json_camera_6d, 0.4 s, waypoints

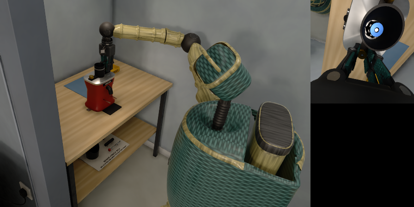R -289 -219 1589, -10 81 57, -88 -34 33, 22. Base. Camera 991, 10 -81 -57
{"arm": {"position": [-0.289, -0.219, 1.589], "rotation": [-0.458, 0.471, -0.754, -0.883, -0.338, 0.326], "gripper": 0.022}, "base": [0.000, 0.000, 0.000]}

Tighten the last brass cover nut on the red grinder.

{"arm": {"position": [-0.288, -0.218, 1.588], "rotation": [-0.966, 0.054, -0.252, -0.237, -0.577, 0.782], "gripper": 0.015}, "base": [0.000, 0.000, 0.000]}
